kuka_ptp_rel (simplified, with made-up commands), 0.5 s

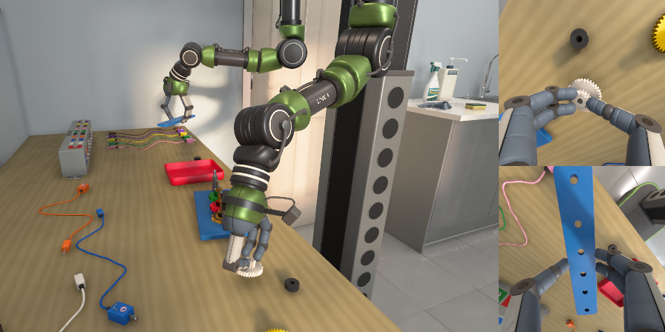R joints 20 -11 105 -15 -58 -156, 424 -368 145, -2 1 -100, -77 64 2, 33, tips 0 -25 145, 12 25 146, -12 25 146. L joints 22 2 74 -15 -45 -154, 462 392 35, -8 -7 -99, 75 65 -11, 12, tips 0 14 129, 12 -14 131, -12 -15 131. Torso joints 835. Base. Camera 649 807 374, -38 -86 -33, -92 40 2

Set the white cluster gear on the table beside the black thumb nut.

R: PTP_REL {A1 0.11, A2 -0.11, A3 0.13, A4 0.10, A5 0.05, A6 -0.12}
R: GRIP(18.3)
L: PTP_REL {A1 1.51, A2 6.97, A3 -11.54, A4 4.73, A5 -3.66, A6 -3.99}
L: GRIP(0.0)
